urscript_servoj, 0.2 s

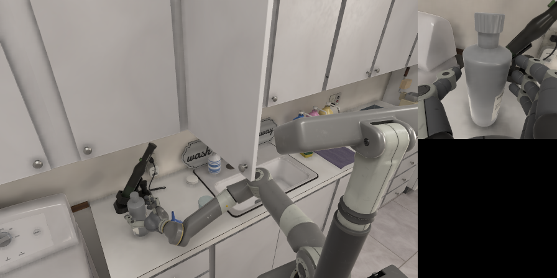R joints 11 89 62 102 11 -74 47, 719 438 156, 87 46 -15, 47 -88 0, 95, tips 0 -61 176, 30 58 178, 0 57 178, -30 57 178. Torso joints 919. Camera -237 467 1096, 79 -32 -52, -38 -92 -1
servoj([0.1911, 1.5462, 1.0888, 1.7738, 0.1989, -1.2861, 0.8220])
rq_move(95)
set_thumb([0.000, -0.061, 0.176])
set_index([0.030, 0.058, 0.178])
set_middle([0.000, 0.057, 0.178])
set_ring([-0.030, 0.057, 0.178])
set_torso([0.919])

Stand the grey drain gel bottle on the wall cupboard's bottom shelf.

servoj([0.1911, 1.5450, 1.0888, 1.7738, 0.1998, -1.2847, 0.8212])
rq_move(104)
set_thumb([0.000, -0.058, 0.176])
set_index([0.030, 0.057, 0.178])
set_middle([0.000, 0.054, 0.178])
set_ring([-0.030, 0.054, 0.178])
